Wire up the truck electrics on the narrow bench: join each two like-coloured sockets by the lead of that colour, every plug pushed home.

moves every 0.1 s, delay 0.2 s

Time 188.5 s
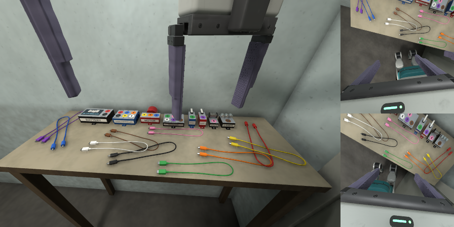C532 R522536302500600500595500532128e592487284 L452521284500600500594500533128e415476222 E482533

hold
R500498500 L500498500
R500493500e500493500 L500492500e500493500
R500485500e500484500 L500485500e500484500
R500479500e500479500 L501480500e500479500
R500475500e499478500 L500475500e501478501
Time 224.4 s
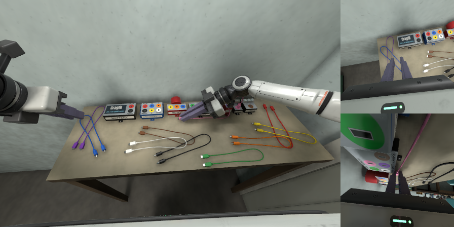C549 R515615336422562493509500400008e613551285 L426581312498588547600500505020e368524235 E498550

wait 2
R500492500
R500483500
R500476500
R499475500
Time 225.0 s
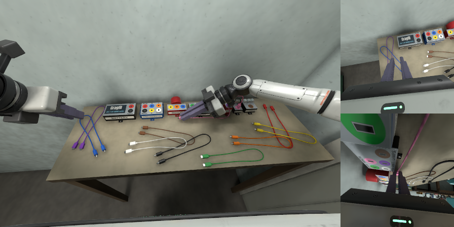C549 R515612336422562493509500400008e613551285 L426581312498588547600500505020e368524235 E498550

R499484500
R500495500
hold
hold
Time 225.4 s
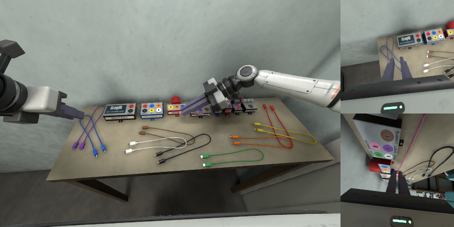C549 R515604336422562493509500400008e614547285 L426581312498588547600500505020e368524235 E498550

R503497495501494495500
R505494490502488489500
R507492486503485484500
R509491484504482481500e484471514 Le500501500
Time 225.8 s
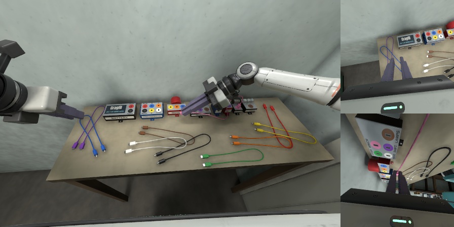C549 R516603335425566489515501401008e614546285 L426581312498588547600500505020e368524235 E498550

R510490483506481481500e484470512
R510491483507481482500e484473510
R511492484508481483500
R513493485509481483500
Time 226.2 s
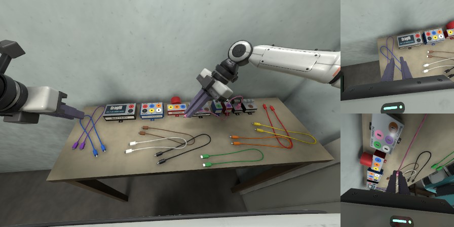C549 R520600328450584478541501409008e608535290 L426581312498588547600500505020e368524235 E498550

R516496487511481484500
R518500490512481485500
R518503498513482486500
R516505507514482487500
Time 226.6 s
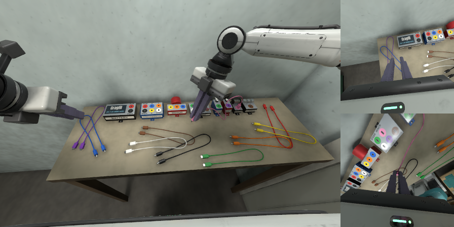C549 R526597322479596483566501425008e603525292 L426581312498588547600500505020e368524235 E498550

R513504514514481488500
R509502518515481489500e489487502
R506501520517481490500
R504499521518481491500
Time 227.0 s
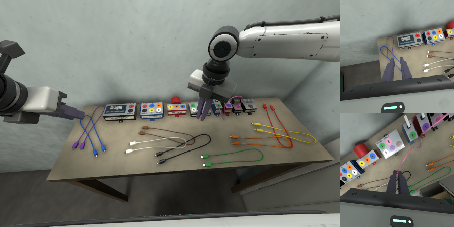C549 R533599326501600501584500446008e600520293 L426581312498588547600500505020e368524235 E498550

R504499521518482493500
R503499521518482495500
R503498521519481496500
R504499521519481497500
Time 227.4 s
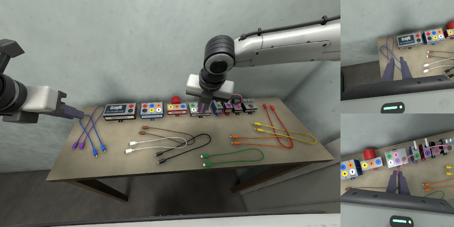C549 R535598335508595530596500473008e598515293 L426581312498588547600500505020e368524235 E498550

R504499522519482498500
R503500523518483499500e519507490
R503505524511489500500e510507495
R503510524
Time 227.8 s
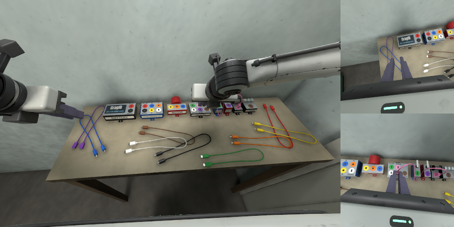C549 R536598344500582557600500501008e604517290 L426581312498588547600500505020e368524235 E498550

R502513517
R500514507
R500509501501500500500
hold
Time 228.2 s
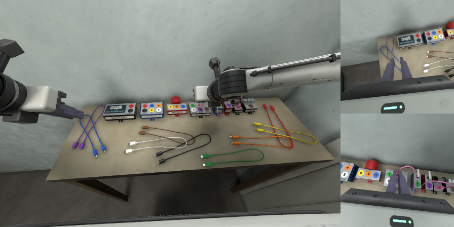C549 R537602353496579562600500507008e606520289 L426581312498588547600500505020e368524235 E498550

hold
hold
R500503500502500500500
R500507500504500500500
R501507499
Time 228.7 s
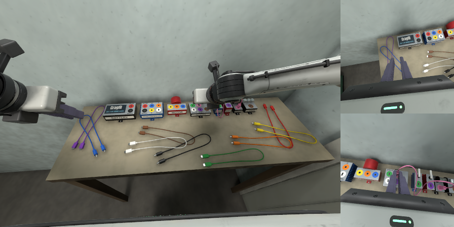C549 R537604353496578562600500507008e606522290 L426581312498588547600500505020e368524235 E498550

R501505500501500500500
R500506500
R500508500
R500512499
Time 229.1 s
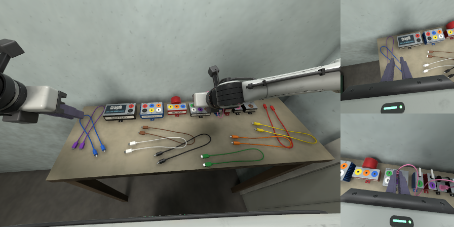C549 R537606353495576565600500508008e606524290 L426581312498588547600500505020e368524235 E498550

R500516499
R500515500e497503503
R500512499
R500506499
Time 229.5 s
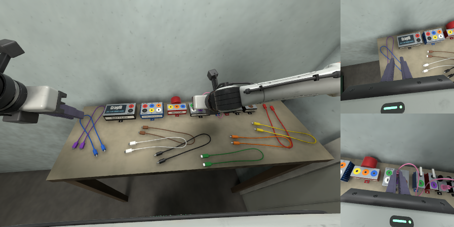C549 R537608353496574567600499507008e606526291 L426581312498588547600500505020e368524236 E498550

R500501499
R500499499
hold
hold
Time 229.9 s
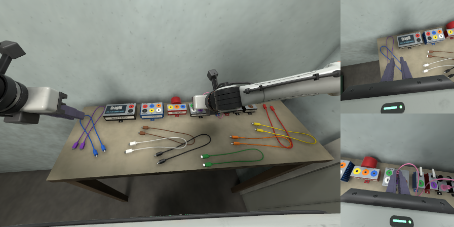C549 R537608353496575566600499507008e606525291 L426582312498588547600500505020e368524235 E498550

hold
R500499499500500500510
R500499499500500500506
hold
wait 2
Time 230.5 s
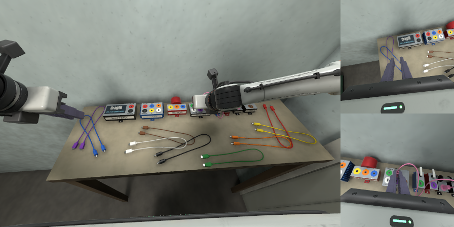C549 R537608353495575565600500507008e606525291 L426581312498588547600500505020e368524235 E498550

hold
R500499500
R500493495
R501485490499501500500
R501475485495504500500
